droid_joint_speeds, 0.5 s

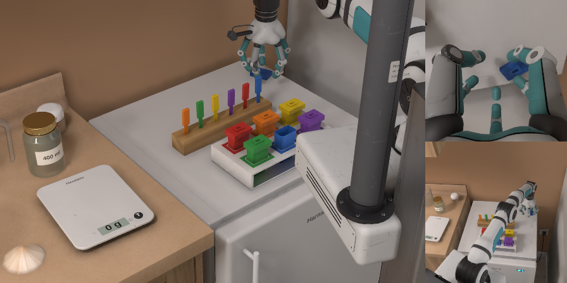R joints -3 78 36 0 67 50, 800 46 47, -1 0 -100, 69 -73 -1, 66, tips 0 -41 146, 39 -12 147, 24 33 147, -24 33 146, -39 -13 147. Torso joints 769. Base. Camera -811 638 1001, 79 -22 -57, -27 -96 -1

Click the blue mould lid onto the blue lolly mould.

[0.00, 0.02, -0.02, -0.01, 0.00, 0.01, 0.58, 0.000, 0.000, 0.000, 0.000, 0.000, 0.000, 0.000, 0.000, 0.000, 0.000, 0.000, 0.000, 0.000, 0.000, 0.000, 0.000, 0.000, 0.000, 0.000]
